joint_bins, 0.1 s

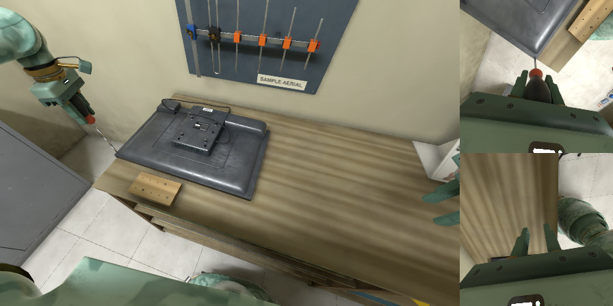R joints 101 81 -75 136 -123 124 102, 355 -328 968, -1 1 -100, -100 0 1, 30. L joints 115 75 -102 83 131 -111 -32, 486 523 925, -3 -3 -100, -97 -25 3, 35. Torso joints 238. Base. Head 11 53. Camera 183 15 1263, 59 12 -80, 20 -98 0

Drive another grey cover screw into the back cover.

128 128 128 128 128 128 128 69 130 129 127 130 127 130 171 0 128 128 128 128 128 128
